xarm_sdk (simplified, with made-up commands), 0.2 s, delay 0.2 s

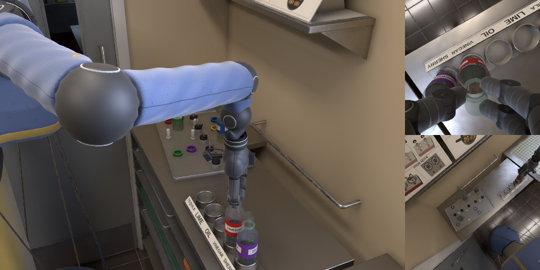R 588 -536 206, 4 2 -100, 50 86 3, 14, tips 0 -17 176, 15 18 177, -15 20 178. Base. Camera 197 -1327 919, 30 81 -50, 94 -35 0
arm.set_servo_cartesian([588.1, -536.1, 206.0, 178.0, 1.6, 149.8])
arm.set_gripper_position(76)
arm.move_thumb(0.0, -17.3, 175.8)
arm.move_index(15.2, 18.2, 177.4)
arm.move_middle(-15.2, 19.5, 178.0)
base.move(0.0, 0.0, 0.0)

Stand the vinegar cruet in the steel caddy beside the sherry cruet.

arm.set_servo_cartesian([589.0, -536.4, 196.5, 177.9, 1.7, 149.8])
arm.set_gripper_position(0)
arm.move_thumb(0.0, 4.8, 165.1)
arm.move_index(15.2, 1.9, 170.6)
arm.move_middle(-15.2, -0.9, 169.6)
base.move(0.2, -0.1, 0.0)
